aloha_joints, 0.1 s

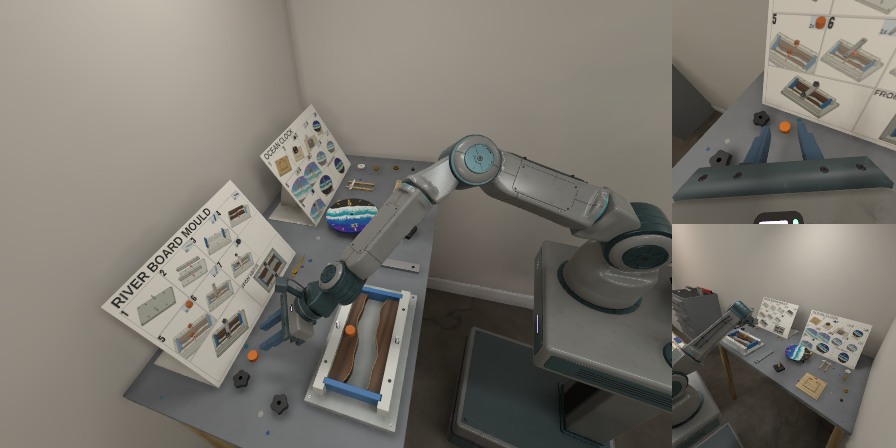R joints -6 63 48 78 64 -23 82, 724 442 83, 65 48 -58, 59 -81 -1, 37. Torso joints 522. Base. Camera 384 656 704, 38 -65 -66, -90 -43 -9
[-0.109, 1.096, 0.832, 1.360, 1.112, -0.394, 1.430, 0.34, 0.522, 0.000, 0.000, 0.000]

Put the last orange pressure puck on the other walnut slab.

[-0.110, 1.124, 0.833, 1.342, 1.079, -0.383, 1.437, 0.34, 0.522, 0.000, 0.000, 0.000]
